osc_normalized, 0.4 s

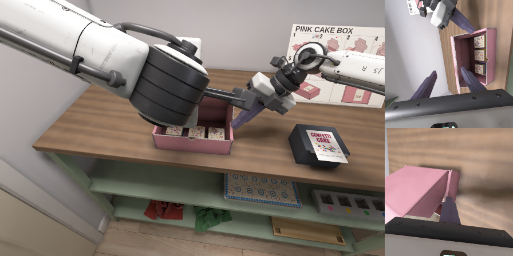R 557 -140 941, 6 51 -86, -9 -85 -51, 0. L 516 1 1115, 85 -8 -51, -51 5 -86, 78. Base. Head 0 46. Camera 149 0 1342, 70 0 -72, 0 -100 0

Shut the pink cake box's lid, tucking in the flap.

[0.000, 0.000, 0.000, 0.000, 0.000, 0.000, 1.00, 0.031, -0.004, 0.155, 0.023, 0.388, 0.002, -0.22, 0.000, 0.000, 0.000, 0.000, 0.000]
